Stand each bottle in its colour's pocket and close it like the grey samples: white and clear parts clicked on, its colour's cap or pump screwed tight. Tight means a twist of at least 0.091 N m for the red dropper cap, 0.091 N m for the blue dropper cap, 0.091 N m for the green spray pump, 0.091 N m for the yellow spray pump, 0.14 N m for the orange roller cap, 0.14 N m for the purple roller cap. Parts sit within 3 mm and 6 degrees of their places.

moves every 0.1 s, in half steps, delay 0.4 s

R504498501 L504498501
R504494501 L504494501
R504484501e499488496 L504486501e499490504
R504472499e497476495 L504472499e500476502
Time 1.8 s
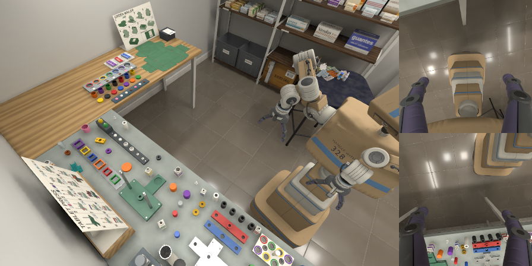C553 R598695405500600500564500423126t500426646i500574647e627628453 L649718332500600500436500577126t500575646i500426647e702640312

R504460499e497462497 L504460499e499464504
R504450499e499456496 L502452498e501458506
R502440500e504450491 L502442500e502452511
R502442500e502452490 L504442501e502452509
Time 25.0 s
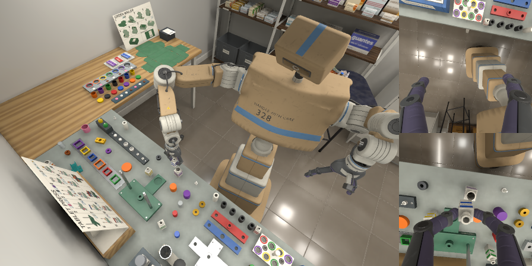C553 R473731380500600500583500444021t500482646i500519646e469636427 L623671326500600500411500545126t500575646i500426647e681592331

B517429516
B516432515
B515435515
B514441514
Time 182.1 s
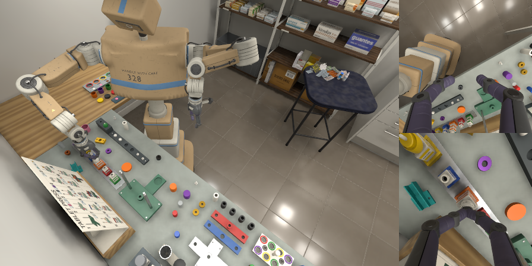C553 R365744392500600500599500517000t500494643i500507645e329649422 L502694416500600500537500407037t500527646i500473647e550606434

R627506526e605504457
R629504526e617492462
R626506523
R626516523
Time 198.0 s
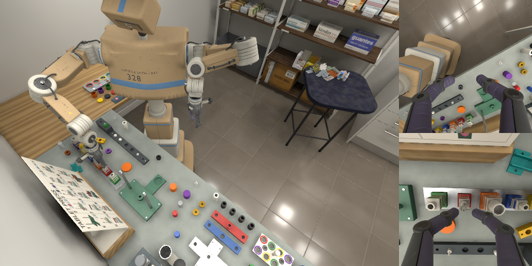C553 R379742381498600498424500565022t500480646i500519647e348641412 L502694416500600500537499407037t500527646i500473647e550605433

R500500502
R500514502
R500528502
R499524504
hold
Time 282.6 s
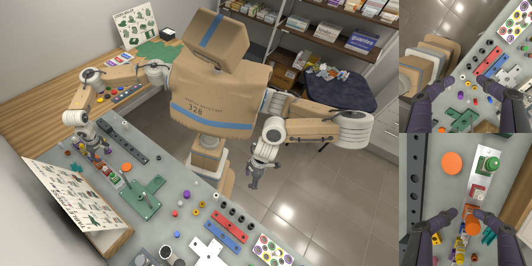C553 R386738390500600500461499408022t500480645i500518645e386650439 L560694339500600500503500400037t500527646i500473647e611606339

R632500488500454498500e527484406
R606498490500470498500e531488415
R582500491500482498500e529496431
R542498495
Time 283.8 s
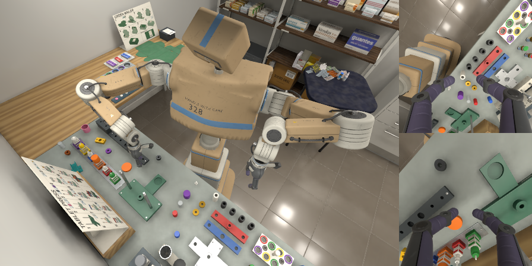C553 R431739384501600500515500401024t500479646i500520646e393646413 L560694339500600499503499400037t500527646i500473647e611605339

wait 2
B501503500
B504515501
B507530501
B510543501
B511546502
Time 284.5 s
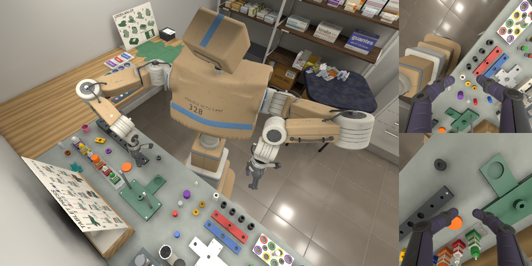C553 R431739384501600500515500401024t500479646i500520646e393646414 L560694339500600499503499400037t500527646i500473647e611605339

B510540502
B507525501
hold
hold
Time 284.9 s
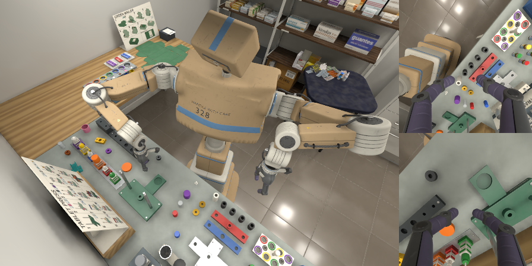C553 R442739377501600500515500401024t500479646i500520646e402646407 L571694332500600499503499400037t500527646i500473647e621606333

R495500505500500500500
hold
R509494496
hold
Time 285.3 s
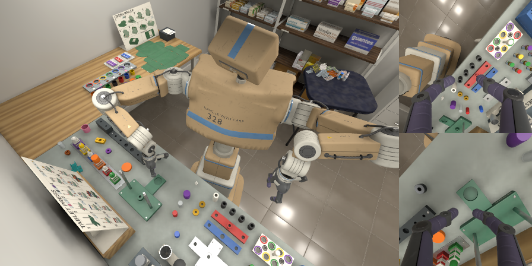C553 R450739371500600500516500401024t500479646i500520646e412646401 L580694327500600500503500400037t500527646i500473647e629605327

hold
hold
R529500500500494500500
R561500495500488500500e533490442
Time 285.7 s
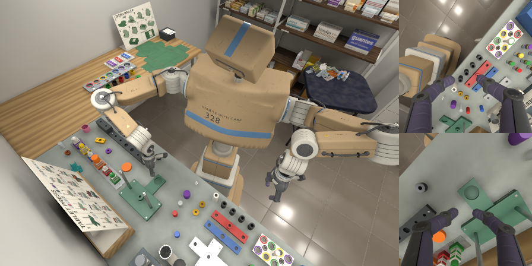C553 R449739371500600500516500401024t500479646i500520646e412646400 L579694327500600500503500400037t500527646i500473647e630605327

R594500492500478500500e555494416
R613500490500468500500e574504406
R625500488500460500500e591508401
R624502484500458500500e605492404
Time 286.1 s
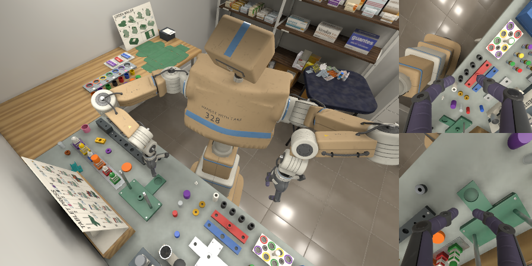C553 R453739371500600500518500402024t500479646i500520646e413646399 L579694327500600499503499400037t500527646i500473647e630605327

R619516487500458500500e616502417
R617532489498458500500e614524435
R608548493498462498500e606544456
R595556496498468498500
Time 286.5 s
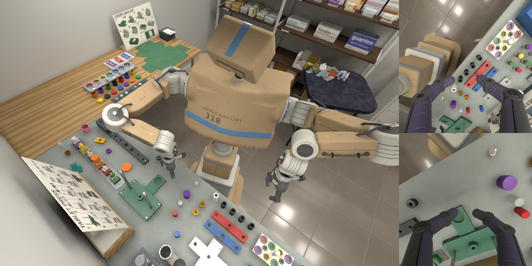C553 R475740368500600500541501409024t500479646i500520646e427646380 L579694327500600500503500400037t500527646i500473647e630605327

R568556498500478498500
R539546500498488500500e535548499
R514528501e511534505
hold
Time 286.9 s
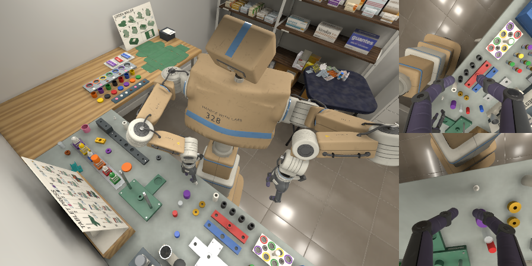C553 R499748365500600500564501423024t500479646i500520646e451650365 L579694327500600499503499400037t500527646i500473647e630605327

hold
hold
hold
hold
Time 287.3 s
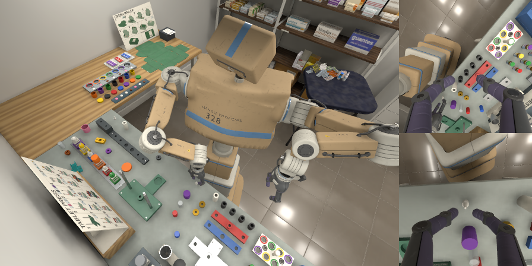C553 R506756364499600500570500429024t500479646i500520646e461659364 L579694327500600500503500400037t500527646i500473647e630605327

R497498503
hold
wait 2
R499514504
R501530504
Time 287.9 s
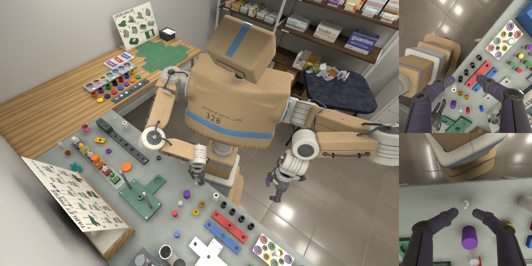C553 R506756364500600500570500429024t500479646i500520646e461660364 L579694327500600500503500400037t500527646i500473647e630605327

R502536502
R500528502t500505500i500496500
R499516504
R499504504i500496500
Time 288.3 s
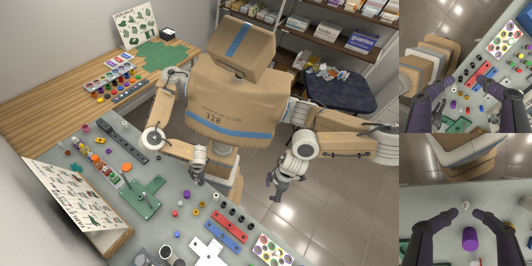C553 R506758365500600500570500429024t500479646i500520646e461660364 L579694327500600500503500400037t500527646i500473647e630605327

Rt500505500i500495500
Rt500505500
Ri500495500
Rt500505500i500495500
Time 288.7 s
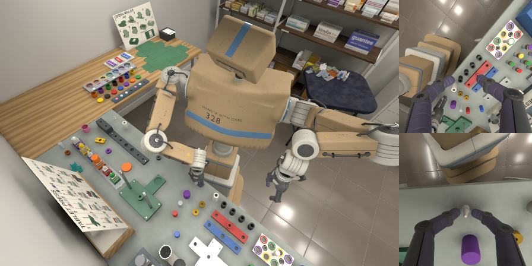C553 R506763365500600500570500429017t500483646i500517646e461665365 L579694327500600500503500400037t500527646i500473647e630605327

Rt500505500i500495500
Rt500501500i500499500
Rt500503498i500494497
R498494502t500504497i500491496
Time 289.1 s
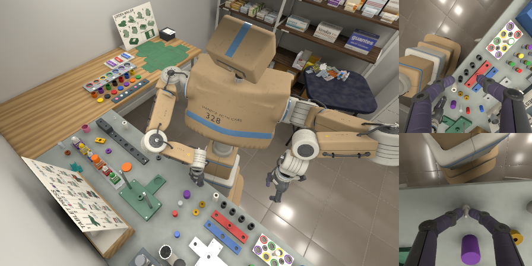C553 R506763365500600500570500429008t500488646i500513647e461665365 L579694327500600500503500400037t500527646i500473647e630605327

R495470503t500506497i500490496
R489442506
R463422510i500492497
R435412517e427428507
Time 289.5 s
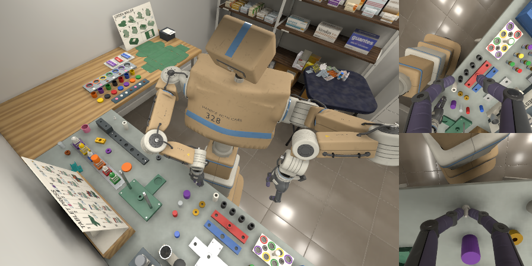C553 R506763365500600500570500429005t500490646i500511647e461665365 L579694327500600500503500400037t500527646i500473647e630605327

R407420523e403430524
R390432527502500500500e393434542
R381444529
R381452529
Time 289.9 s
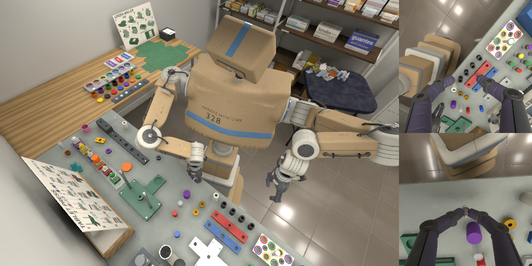C553 R501751366500600499570499429004t500490646i500511646e457658365 L580694327500600500503500400037t500527646i500473647e630605327

R375458528
R377464528
R373468528
R371474527
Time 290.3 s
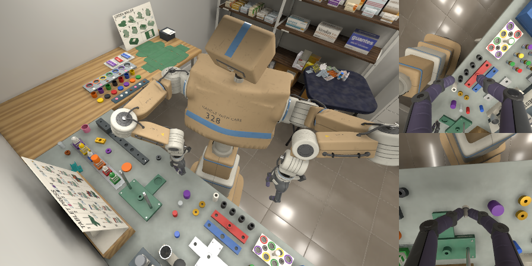C553 R479738371500600499570499429004t500490646i500511646e436645373 L579694327500600500503500400037t500527646i500473647e630605327

R370478523e444488627
R371484519e461490614
R369488508
R370494496
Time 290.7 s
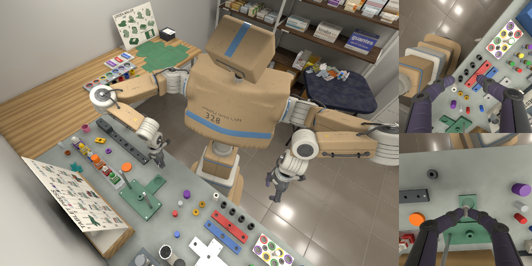C553 R454731376501600500570499429004t500490646i500511646e414638396 L579694327500600500503500400037t500527646i500473647e630605327

R371500482
R375504471
R379512461
R390518460
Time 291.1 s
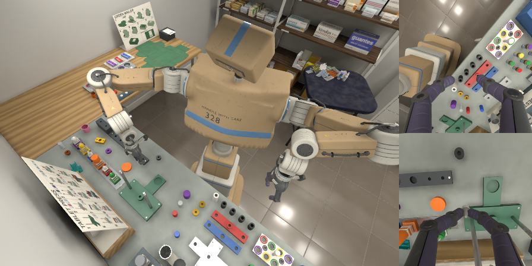C553 R427729379501600500570499428004t500490646i500511646e405637420 L579694327500600499503499400037t500527646i500473647e630605327

R421526468
R452528477
R480518489
hold
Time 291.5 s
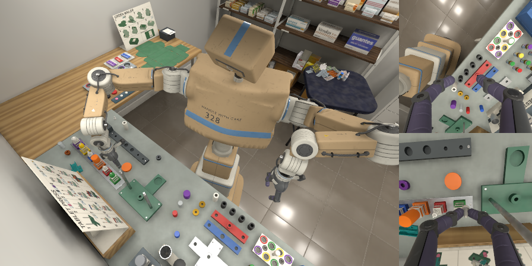C553 R402731373501600500570499428004t500490646i500511646e405638423 L579694327500600499503499400037t500527646i500473647e630605327

R502498500500498502500
hold
hold
hold
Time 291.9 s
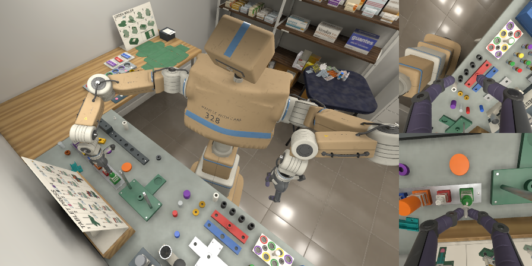C553 R392736370500600500570500429004t500490646i500511646e406640415 L579694327500600499503499400037t500527646i500473647e630605327

hold
R506496499
R508496500
R508496500
Re502494492
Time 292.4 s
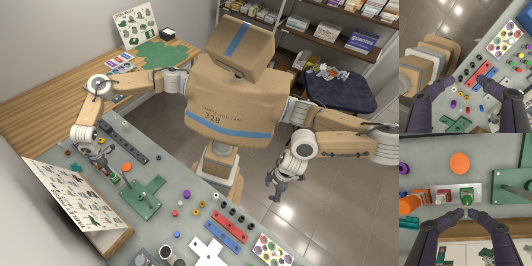C553 R392736369500600500571500429004t500490646i500511646e406641415 L579694327500600499503499400037t500527646i500473647e630605327

hold
hold
R505510503
R505522503
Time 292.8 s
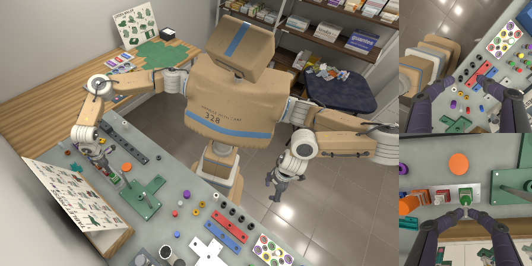C553 R393736369500600500571500429004t500490646i500511646e406641415 L579694327500600499503499400037t500527646i500473647e630605327

R506518501
R504506501
hold
hold
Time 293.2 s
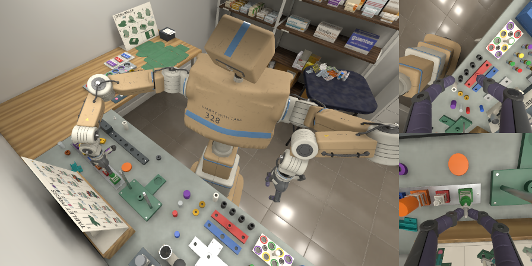C553 R393738369500600500571500429004t500490646i500511646e406640415 L579694327500600499503499400037t500527646i500473647e630605327

hold
hold
R502496502
hold
R502496502
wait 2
R503498503
